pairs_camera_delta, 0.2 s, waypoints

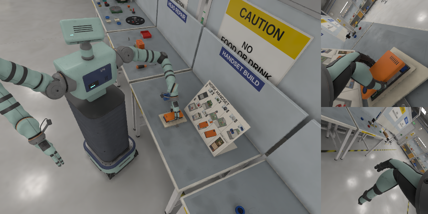R -500 236 849, -8 65 75, 74 55 -40, 81, tips 13 -10 103, 18 89 104, 3 90 105. L 95 58 1279, -8 65 75, -38 -72 58, 54, tips 13 -6 105, 17 -72 106, 3 -72 105. Base. Camera 1041, 8 -65 -75

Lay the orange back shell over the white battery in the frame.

R: position x=+0 y=+0 z=+0 | L: position x=-2 y=+2 z=+7 rotation rx=-0.4 ry=-0.2 rz=+0.8 grip=-15 thumb thumb_x=+0 thumb_y=-9 thumb_z=+0 index index_x=+1 index_y=+5 index_z=+0 middle middle_x=+0 middle_y=+4 middle_z=+0
